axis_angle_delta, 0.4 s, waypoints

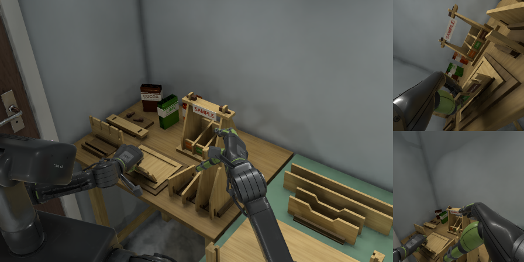R 474 -210 305, 36 76 -55, 92 -18 35, 96, tips 15 -12 123, 21 106 124, 4 106 125, -13 107 122, -28 104 102. L 613 103 62, 50 31 -81, -85 33 -40, 3, tips 14 -38 124, 23 -56 125, 6 -56 125, -10 -43 56, -22 -42 51. Base. Camera -363 -471 1027, 75 27 -60, 30 -95 -4

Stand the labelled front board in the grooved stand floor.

right position: 0.0 0.0 0.0; rotation: -0.67 -0.74 -0.05 0.1
left position: -0.1 0.0 -0.6; rotation: 0.33 -0.94 -0.09 0.1; gripper: 0.0; thumb: 0.3 -2.1 -0.9; index: -0.2 1.2 -0.5; middle: 0.0 0.9 -0.4; ring: 0.0 0.1 0.0; little: 0.0 0.0 0.1
